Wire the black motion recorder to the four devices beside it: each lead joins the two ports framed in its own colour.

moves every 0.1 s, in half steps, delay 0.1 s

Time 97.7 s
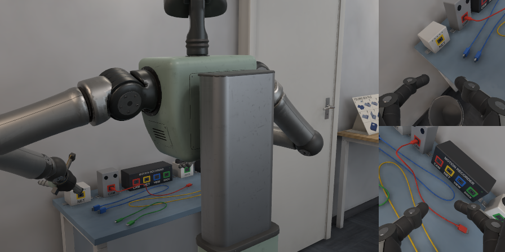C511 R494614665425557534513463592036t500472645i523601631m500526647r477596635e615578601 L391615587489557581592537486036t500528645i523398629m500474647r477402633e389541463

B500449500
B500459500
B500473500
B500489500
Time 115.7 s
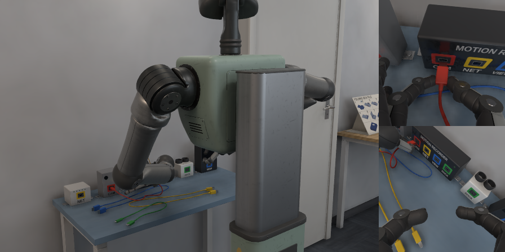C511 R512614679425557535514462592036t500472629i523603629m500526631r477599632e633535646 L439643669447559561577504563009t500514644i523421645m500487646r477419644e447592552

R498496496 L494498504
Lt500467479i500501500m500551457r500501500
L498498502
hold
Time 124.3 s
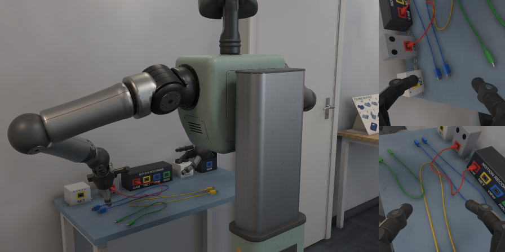C511 R485615647422562493478482596071t500450645i523603629m500538647r477598633e614547656 L419624595496575566511566426070t500551645i523397629m500463638r477397629e402542479

R454502446488480499500t500509500m500495500 L519514491485544533500t500491495m500510492
R454502444488480499500t500509500m500495500 L519514489486546531500t500491492m500510496
R454502444490482499500t500509500m500497500 L519514489486546531500t500491489m500509499e492504521
R454500444490482499500t500510500 L519514489488546531500t500490488m500505500
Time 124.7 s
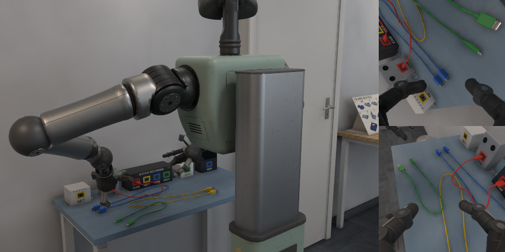C511 R475616635424561477464491593055t500459645i523603629m500531647r477598633e603553659 L423627593498581559470556423046t500539638i523397629m500475631r477397629e401543482

R454502444490480497500t500507500m500499500 L519514491488548529500t500490491m500503500
R454502446490480497500t500504499i500499501m500492498r500504497 L519516489488548527500t500491495
R458502449490482499500t500501500i500499500m500499500r500505496e435516509 L519516489488548527500t500493499
R467500459492486499500t500503500 L519514489488550527500t500494500
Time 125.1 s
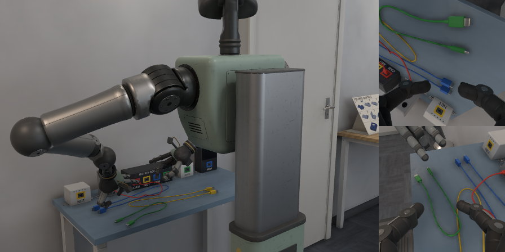C511 R465617624430560462451498587043t500465645i523602630m500526646r477601631e589557662 L427631591501586552434539436032t500528628i523397629m500478631r477397629e400545486

R480500472494492500500t500504500m500497500r500502498 L519514489488552525500m500501499
R493498485498496500500t500510498i500499500m500488497r500498502 L521514492488550523500t500494499i500502502m500506498r500502501
R500498494t500502500i500504496m500502500r500501499 L519514491490550521500t500498500i500499500m500501500r500501500
Ri500507494 L519514491490552521500t500499499i500501501m500503499
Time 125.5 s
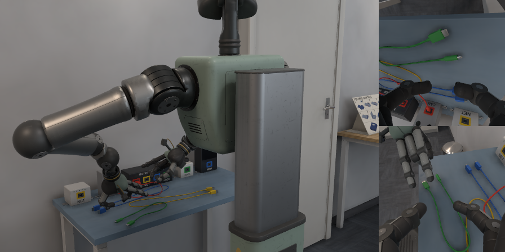C511 R462617620432559457447500585032t500471644i523596634m500521645r477600631e585558662 L431635589504590543408521465024t500523628i523398630m500481630r477399630e399548491

L519514489490552521500t500500501i500500499m500497501r500498499
Ri500504496 L521514492491554519500
Ri500501499 L519514489491554517500i500497497
L519514491491554515500i500498498e495506534
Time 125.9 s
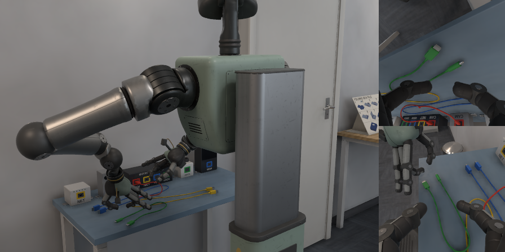C511 R462617620432559457447500585042t500469645i523602630m500529646r477601631e585558662 L434638587507594535400506504027t500523629i523401632m500479630r477397629e399550497

L519516489493552516500e495502534
L519516491493552516500e498508532
L517518491493548512500
L512524495495536508500i500497498
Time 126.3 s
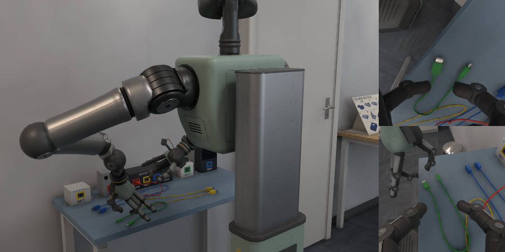C511 R462617620432559457447500585042t500469645i523602629m500529646r477601631e585558662 L438642585509596526409497541027t500523629i523402633m500479630r477397629e398551503

L506532496498520504500
L504530496i500496496
L502520498i500497497
L502510498500500502500
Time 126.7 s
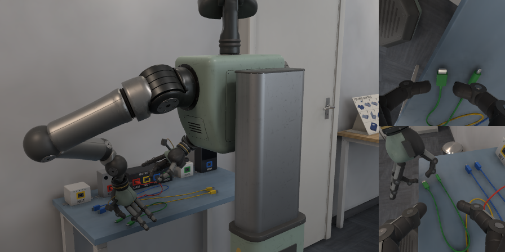C511 R462617620432559457447500585042t500469645i523602629m500529646r477601631e585558662 L439648584510596524413497549027t500523629i523399630m500479630r477397629e399554504

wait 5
R502500500 L502498500
hold
hold
L502498500
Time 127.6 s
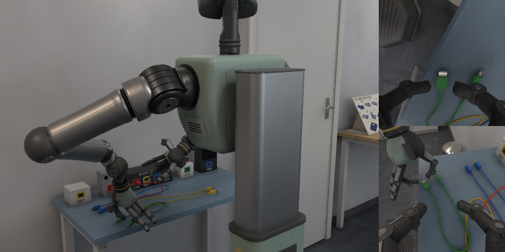C511 R462617620432559457447500585042t500469645i523602629m500529646r477601631e585558662 L439649585509597524413496550027t500523629i523398629m500479630r477397629e399555505

hold
L502500500
L502506500
L502516502
L504520502
L502518502502498500500
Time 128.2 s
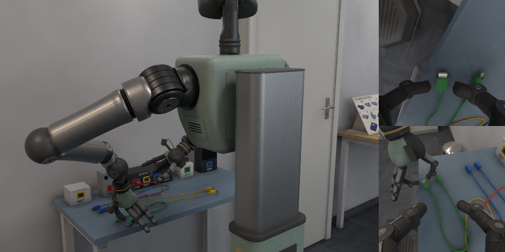C511 R462617620432559457447500585042t500469645i523602629m500529646r477601631e585558662 L439651585509597524413496550027t500523629i523398629m500479630r477397629e400556505

L502512502
L502508500500500500500
hold
hold
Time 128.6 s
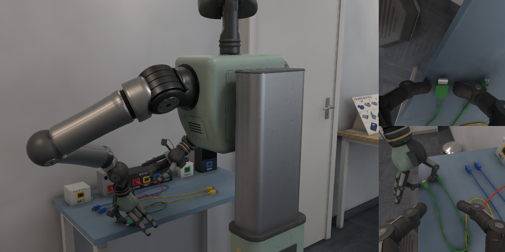C511 R462617620432559457447500585042t500469645i523602629m500529646r477601631e585558662 L439653586509596525413496549026t500523629i523398629m500479630r477397629e400557506

Lt500498500m500501501
Lt500495500m500504501
L502500498
Lt500496500m500504501
Lt500497500m500504501
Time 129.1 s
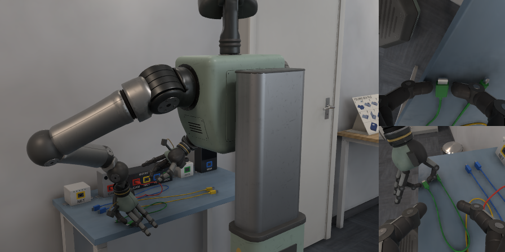C511 R462617620432559457447500585042t500469645i523602629m500529646r477601631e585558662 L439653586509596525413496549019t500520629i523398629m500482630r477397629e400557506

Lt500497500m500504501
Lt500497500m500504501
Lt500501499m500500501
Lt500498498i500502502m500505497r500502501
L500500500t500494496i500506505m500510494r500505504
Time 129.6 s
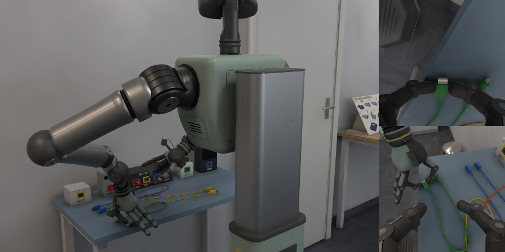C511 R462617620432559457447500585042t500469645i523602629m500529646r477601631e585558662 L439653585509596525413496549015t500518629i523398629m500486631r477397629e400557506

R498500498 L500492498t500491495m500514492r500506505
R494500494 L500480498t500493497i500506505m500510495r500506505
R489502489 L502464500t500495498i500506505m500507497r500506505
R485506487 L504450504500504500500t500497499i500507505m500506498r500507505
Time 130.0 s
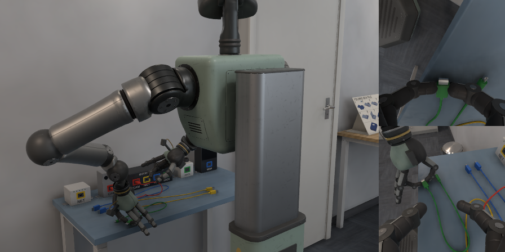C511 R461617619432559457447500585042t500469645i523602629m500529646r477601631e583559662 L439651585509596525413496549012t500517628i523404634m500487629r477404635e400556505

R481506485 L505446518500514500500i500507505r500507504
R481506485 L508448533498524498500i500507504r500507504
R483506487 L510454549498534498500i500507504r500507504
R483508485 L513460561498542498500i500506503r500507504
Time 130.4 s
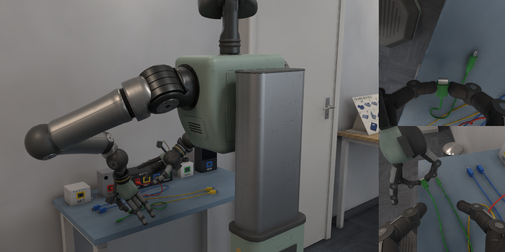C511 R457619616432559457447500585042t500469645i523602629m500529646r477601631e578561661 L440640591513596523420497560012t500517628i523412640m500487630r477412640e398553513

R485510487500500502500 L513466561496542498500i500506503r500507504
R485514487 L514468559498540498500t500496498i500505503m500507496r500507503
R491514491 L511476541498532498500t500497499i500505502m500506497
R494508494 L508482527498522500500
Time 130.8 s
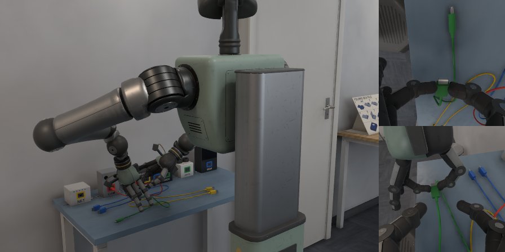C511 R453622614431559457447500585042t500469645i523602629m500529646r477601631e575564659 L443633604521596516442499581012t500517628i523419644m500487630r477420644e398551528

R496502496 L505490512r500501501
R500500498 Li500501501
hold
hold
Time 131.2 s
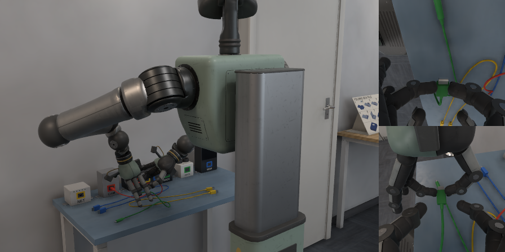C511 R452623613431558457447500585042t500469645i523602629m500529646r477601631e575565659 L444631606522596514447500585012t500517629i523422645m500487630r477422645e399551531

hold
hold
R494508496496500502500t500503500m500497500
R489518491494500504500t500505500m500495500
R487522489494500504500
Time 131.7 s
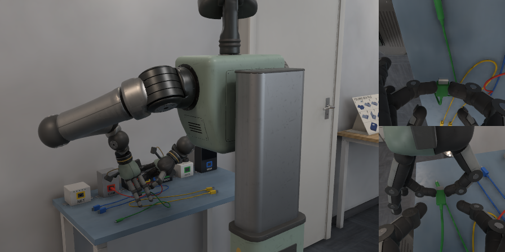C511 R451625613430557456447502585039t500471645i523602629m500527646r477601631e574566658 L444631606522596514447500585012t500517629i523422646m500487630r477422645e399551531

R487522489496500502500t500505500m500495500e483512493
R489516491t500505500m500495500e484508497 Le498494502
R494510494t500505500m500495500e488506497
R498504496t500505500m500495500e494504498
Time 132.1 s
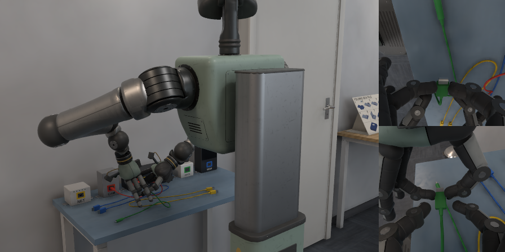C511 R448628611430555454447503585027t500476645i523602629m500521646r477601631e571568657 L443632606522596514447500585012t500517629i523422646m500487630r477422645e398550531

Rt500505500m500495500e496500500
Rt500505500m500495500
Rt500505500m500495500
Rt500505500m500495500
